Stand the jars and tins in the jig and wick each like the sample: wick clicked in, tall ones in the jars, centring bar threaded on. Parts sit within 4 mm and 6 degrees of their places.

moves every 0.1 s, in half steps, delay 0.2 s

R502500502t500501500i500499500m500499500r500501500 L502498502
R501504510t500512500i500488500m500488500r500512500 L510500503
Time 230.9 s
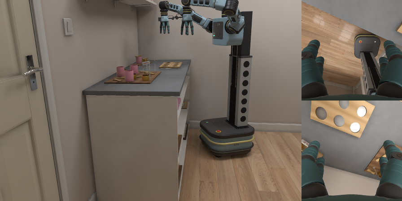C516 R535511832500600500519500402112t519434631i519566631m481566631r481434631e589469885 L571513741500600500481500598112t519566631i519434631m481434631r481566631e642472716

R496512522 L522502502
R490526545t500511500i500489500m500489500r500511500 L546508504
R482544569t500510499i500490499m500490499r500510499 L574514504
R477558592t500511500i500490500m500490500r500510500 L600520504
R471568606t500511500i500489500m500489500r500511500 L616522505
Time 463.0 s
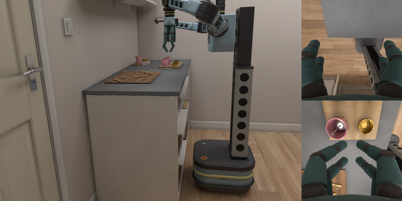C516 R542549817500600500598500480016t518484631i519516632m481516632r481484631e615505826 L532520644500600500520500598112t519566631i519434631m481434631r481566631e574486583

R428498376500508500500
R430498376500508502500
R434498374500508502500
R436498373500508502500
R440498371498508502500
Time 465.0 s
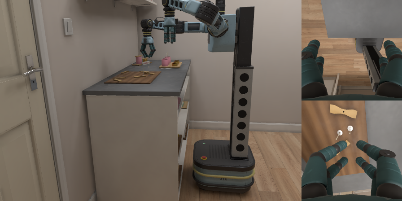C516 R498549724500600499592500461016t518484631i519516632m481516632r481484631e559502770 L532520643500600500520500598112t519566631i519434631m481434631r481566631e574486583

hold
hold
R504500506
hold
hold
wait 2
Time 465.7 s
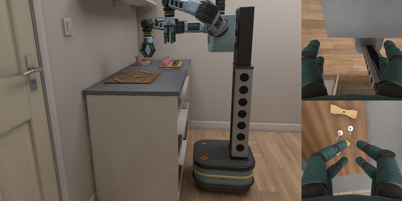C516 R498549724500600500592500461016t518484631i519516632m481516632r481484631e559502770 L532520643500600500520500598112t519566631i519434631m481434631r481566631e574486583

R502508502
R500522502
R496548502
R494570500
R496586500
R500590500
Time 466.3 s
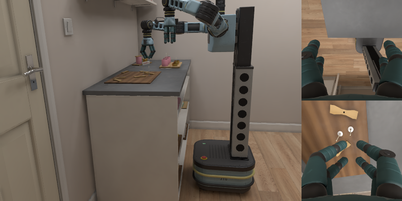C516 R498551724500600500592500461016t518484631i519516632m481516632r481484631e559504770 L532520643500600500520500598112t519566631i519434631m481434631r481566631e574486583

R502574500
R502552500
R504528500
hold
R504504502
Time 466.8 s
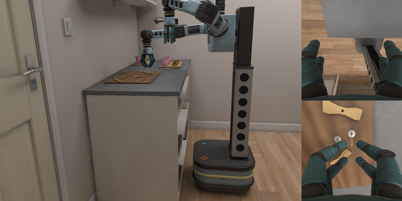C516 R497568724500600500592500461016t518484631i519516632m481516632r481484631e559511769 L532520643500600500520500598112t519566631i519434631m481434631r481566631e574486583

R502500502
hold
hold
Rt500506500i500493500m500494500r500506500
hold
Rt500506500m500494500r500506500
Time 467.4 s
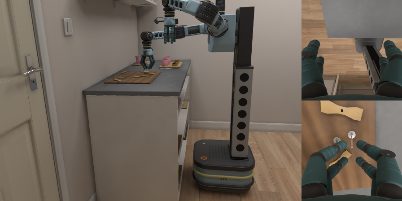C516 R497570724500600500592500461016t518484631i519516632m481516632r481484631e559512769 L532520643500600500520500598112t519566631i519434631m481434631r481566631e574486583

Rt500506499i500493499m500494499r500506499
Rt500506500i500494500m500494500r500506500
Rt500502499i500497499m500497499r500502499
R504494502
R504486502
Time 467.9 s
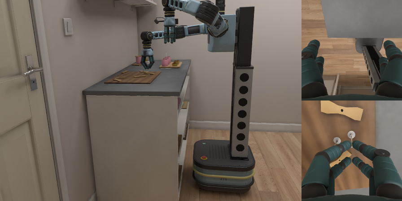C516 R497570724500600500592500461001t518492631i519509632m481508631r481492631e559512769 L532520643500600500520500598112t519566631i519434631m481434631r481566631e574486583

R502466502
R502444500
R504414500
R504388502
R507376511
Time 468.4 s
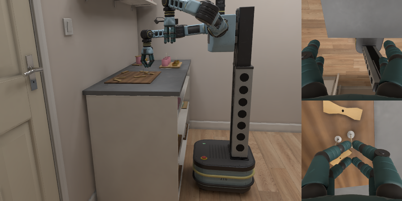C516 R496566724500600500592500461000t518492631i519508631m481507631r481492631e559510769 L532520643500600500520500598112t519566631i519434631m481434631r481566631e574486583

R512376523
R520396548
R530424575
R540454602
R549476620
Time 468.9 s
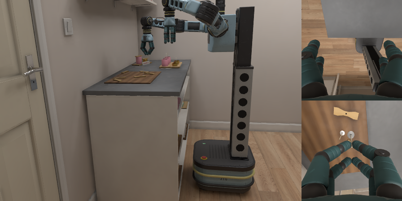C516 R497545726499600500592501461000t518492631i519508631m481507631r481492631e560499772 L532520643500600500520500598112t519566631i519434631m481434631r481566631e574486583

R552492631
R553498635
R555502637
R555502637
R555502637
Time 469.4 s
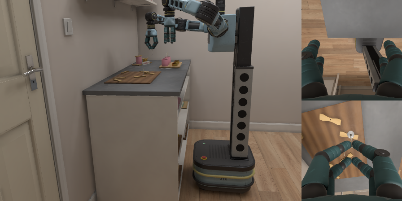C516 R506537750499600499592501461000t518492631i519508631m481507631r481492631e568499793 L532520643500600500520500598112t519566631i519434631m481434631r481566631e574486583

R557502635
R557502635
R560502633
R562502633
R564502631
